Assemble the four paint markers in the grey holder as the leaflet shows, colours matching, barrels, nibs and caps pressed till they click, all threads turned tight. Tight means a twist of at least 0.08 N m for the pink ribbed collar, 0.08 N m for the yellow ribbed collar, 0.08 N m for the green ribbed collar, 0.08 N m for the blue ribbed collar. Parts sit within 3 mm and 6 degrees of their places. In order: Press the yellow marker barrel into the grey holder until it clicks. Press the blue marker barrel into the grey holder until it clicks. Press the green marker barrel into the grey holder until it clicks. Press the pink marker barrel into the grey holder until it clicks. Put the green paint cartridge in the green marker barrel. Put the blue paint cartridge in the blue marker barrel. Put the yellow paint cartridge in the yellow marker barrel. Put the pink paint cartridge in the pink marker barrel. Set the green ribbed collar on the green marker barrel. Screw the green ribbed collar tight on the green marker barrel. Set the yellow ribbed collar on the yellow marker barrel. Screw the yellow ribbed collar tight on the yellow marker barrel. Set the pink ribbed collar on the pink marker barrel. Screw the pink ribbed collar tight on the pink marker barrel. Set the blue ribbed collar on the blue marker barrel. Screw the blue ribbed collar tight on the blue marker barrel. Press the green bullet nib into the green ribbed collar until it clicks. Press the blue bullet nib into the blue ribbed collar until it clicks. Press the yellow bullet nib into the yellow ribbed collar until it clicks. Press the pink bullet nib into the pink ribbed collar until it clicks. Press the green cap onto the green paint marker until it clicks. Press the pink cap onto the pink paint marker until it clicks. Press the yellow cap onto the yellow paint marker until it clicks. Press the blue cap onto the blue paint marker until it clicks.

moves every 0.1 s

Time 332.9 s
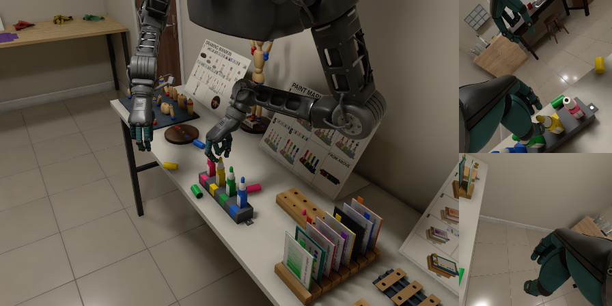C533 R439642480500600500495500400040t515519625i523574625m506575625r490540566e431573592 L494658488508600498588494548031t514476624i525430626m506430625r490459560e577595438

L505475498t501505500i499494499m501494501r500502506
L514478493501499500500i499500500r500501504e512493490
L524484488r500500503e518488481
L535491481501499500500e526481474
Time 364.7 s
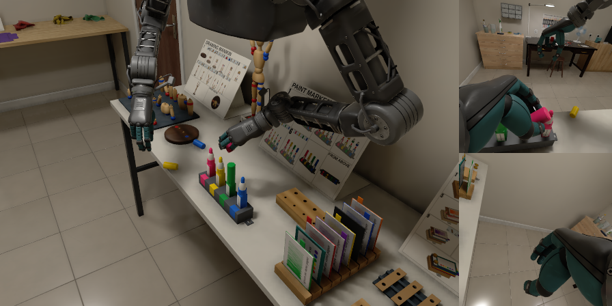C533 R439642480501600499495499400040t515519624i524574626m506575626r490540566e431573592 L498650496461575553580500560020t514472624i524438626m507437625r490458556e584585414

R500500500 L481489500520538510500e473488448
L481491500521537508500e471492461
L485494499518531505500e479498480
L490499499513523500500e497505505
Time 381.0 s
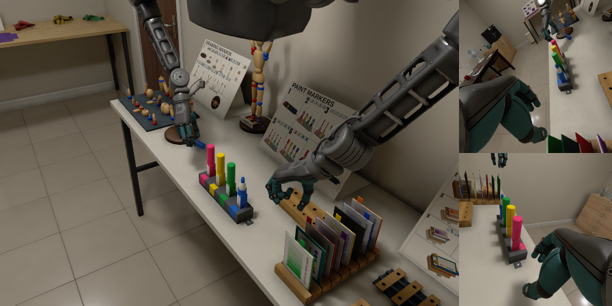C533 R470668530531595493477500403050t515514624i524580626m506579625r490540566e420553599 L537640411499600500584500446040t515481625i524426626m506426625r490460566e601515387

R503514550506519522500
R504516547507520521500
R504517544509520520500
R504518539510519519500
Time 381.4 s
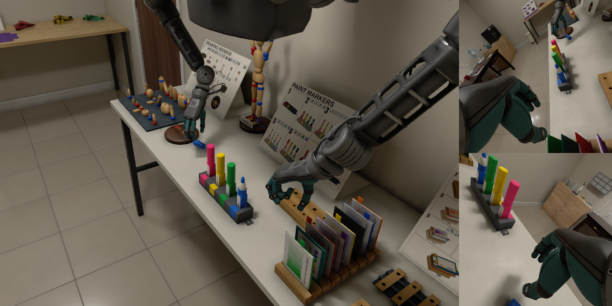C533 R470674550500600500450500414050t515514624i524580626m506579625r490540566e432555604 L537640411500600500584500446040t515481625i524426626m506426625r490460566e601515387

R504519533510518517500
R505520525509515513500
R504520517508512510500
R502518509506509507500
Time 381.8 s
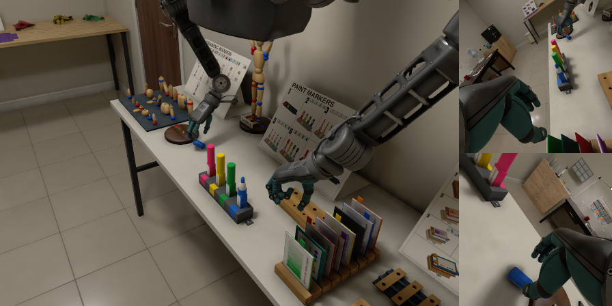C533 R471683560483598514433499426050t515514624i524580626m506579625r490540566e448563604 L537640411500600500584500446040t515481625i524426626m506426625r490460566e601515387

R502515503
R501510500501502501500
hold
R500501499
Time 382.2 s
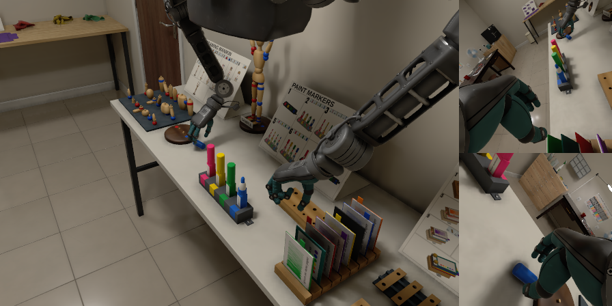C533 R472686561482597516431499428050t515514624i524580626m506579625r490540566e453566603 L537640411500600500584500446040t515481625i524426626m506426625r490460566e601515387

hold
Rt500501500i500499500
R500503500t500505500i500495500m500496500
R501506500
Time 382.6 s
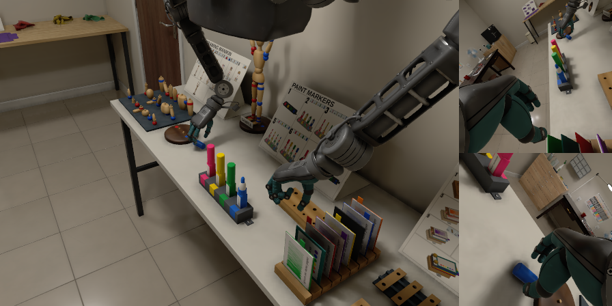C533 R471687561482597516431499428045t515516624i524577626m506577625r490540566e453566602 L537640411500600500584500446040t515481625i524426626m506426625r490460566e601515387

R501510500t500505500i500494500m500496501
R500513500t500504500i500494500m500496501
R500513500500499500500t500504500i500494500m500495500
R500511501t500504500i500494500m500494500
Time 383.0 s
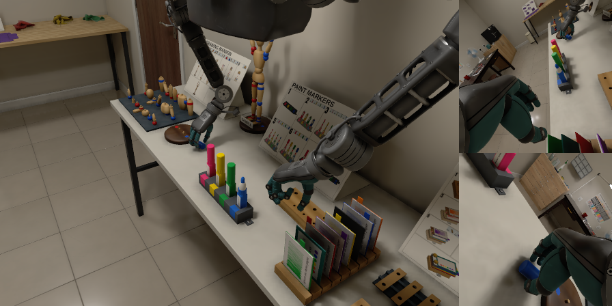C533 R472692561482597516431499427034t516521624i524569626m506572626r490540566e455569600 L537640411500600500584500446040t515481625i524426626m506426625r490460566e601515387

R500507501t500504500i500494500m500494500
R500503500t499504500i500494500m500495500
Rt499504500i500494500m500494500
Rt500505500i500494500m500494500
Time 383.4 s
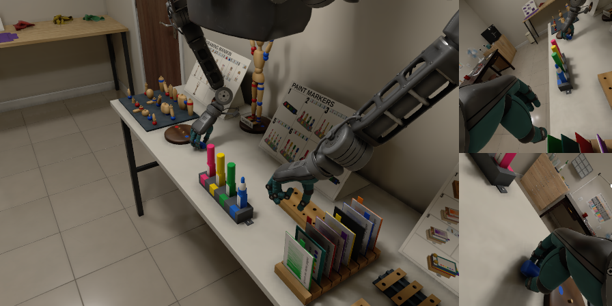C533 R472693561482597516431499427024t515525625i524563626m506565626r490540566e456571600 L537640411500600500584500446040t515481625i524426626m506426625r490460566e601515387

Rt501500500i500498500m500494500
Rt500503499i500497499m500499499
Rt501515496i499492497m500495497r500500499
Rt502526492i498488496m500491495r500500497
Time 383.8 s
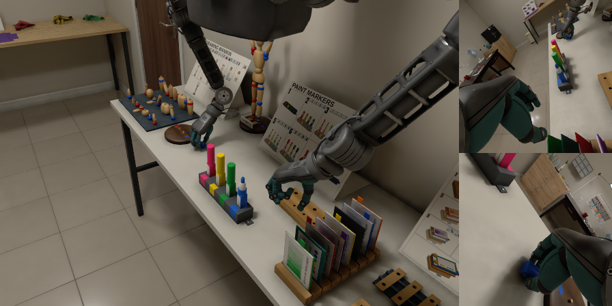C533 R472693561482597516431499427021t515526624i524561626m506563625r490540565e456570600 L537640411500600500584500446040t515481625i524426626m506426625r490460566e601515387

R500496500t503530489i497486494m500487494
R500490500t503529490r500500497
R500484499499499498500i498485494r500500497
R499478497497497497500
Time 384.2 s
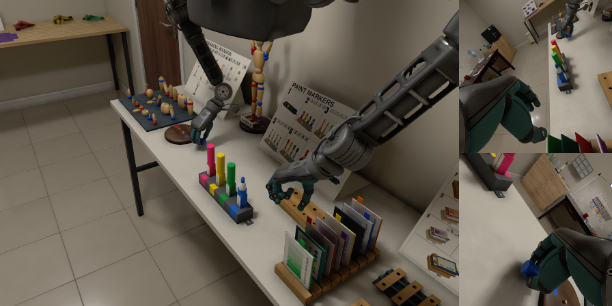C533 R472688560483597515432500427020t514527624i524561625m507562625r490540561e454568602 L537640411500600500584500446040t515481625i524426626m506426625r490460566e601515387

R498473493494494494500i498485495r500500497
R500470487492492490500
R502467480490489486500t504529490r500501497
R504466473488487483500
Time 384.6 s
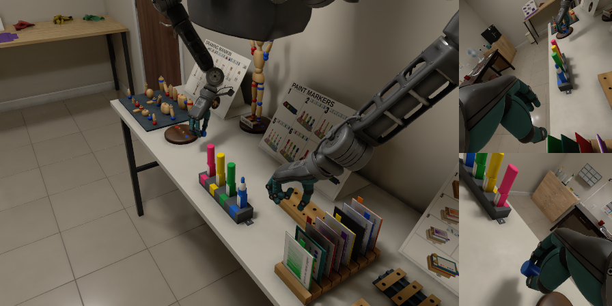C533 R473674553499600501443500418019t514527624i524561626m507562625r490541558e440558605 L537640411500600500584500446040t515481625i524426626m506426625r490460566e601515387

R505467468488486481500
R506468464489485480500r500501498
R508469462490485480500
R509471460491485480500
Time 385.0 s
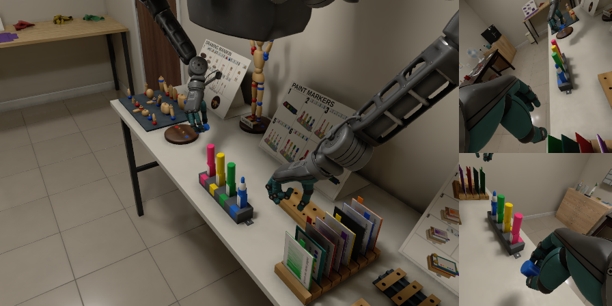C533 R477660537529595488463500407019t514527624i524561626m507562625r490542556e424549603 L537640411499600500584500446040t515481625i524426626m506426625r490460566e601515387

R510474457492485479500
R510475455494485479500
R511476454496485479500
R513478453497485479500
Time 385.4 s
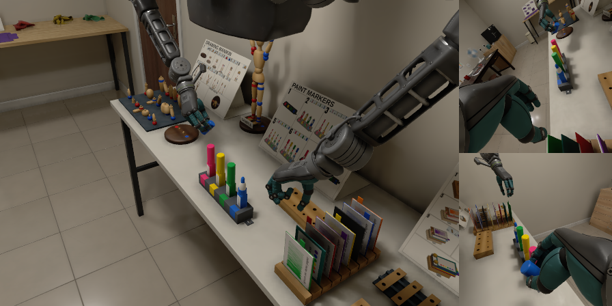C533 R483648518559580491485500401019t514527624i524561626m507562625r490542556e417548599 L537640411500600500584500446040t515481625i524426626m506426625r490460566e601515387

R514479450497485480500t505529490r500501500
R515480449499485480500
R516482447500485481500e506547474
R517485447501485482500
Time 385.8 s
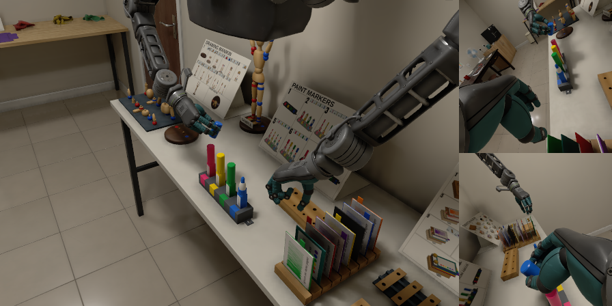C533 R490639497580560507509500400019t515527624i524561626m507562625r490543556e418564592 L537640411500600500584500446040t515481625i524426626m506426625r490460566e601515387

R518488446502485483500
R520491446503485484500
R522496447504485485500
R523502448504486486500
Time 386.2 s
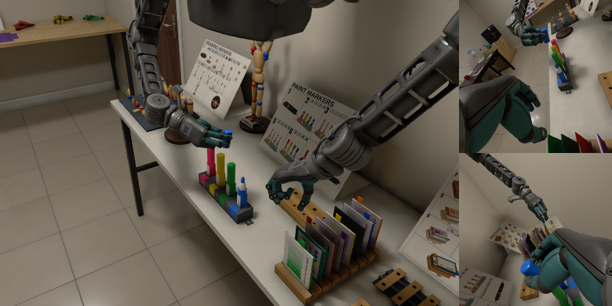C533 R500636475588539529532499405019t515527624i524561626m507562625r490543556e424587569 L537640411500600500584500446040t515481625i524426626m506426625r490460566e601515387

R523510454504487488500
R522518463504489491500
R518523475503492494500
R514525485502495497500
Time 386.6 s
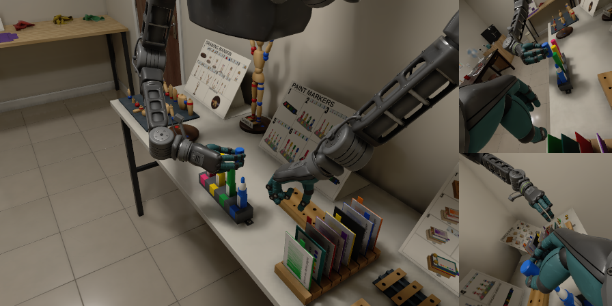C533 R508643461586525544546499411019t515527624i524561626m507562625r490543556e433599543 L537640411500600500584500446040t515481625i524426626m506426625r490460566e601515387

R509523493501497499500
R504518498
R501511500500500500500
hold
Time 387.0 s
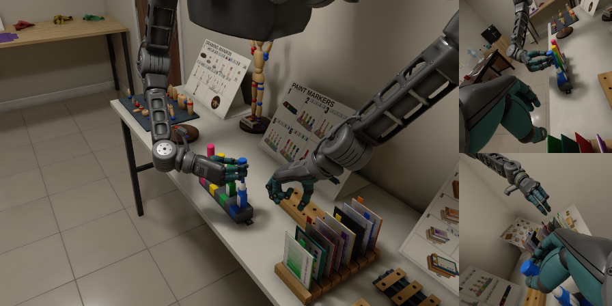C533 R510650460585524546548499412019t515527624i524561626m507562625r490543556e437601537 L537640411500600500584500446040t515481625i524426626m506426625r490460566e601515387

hold
hold
hold
R500501499501500501500
R500502498501500502500
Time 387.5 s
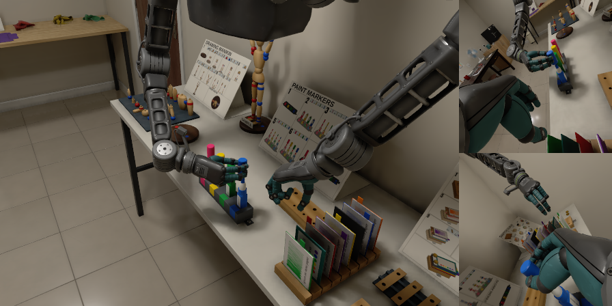C533 R510650460585524546548500412019t515527624i524561626m507562625r490543556e437601537 L537640411500600500584500446040t515481625i524426626m506426625r490460566e601515387

R500503497501500503500
R500504497502500503500
R500507498
R500511500
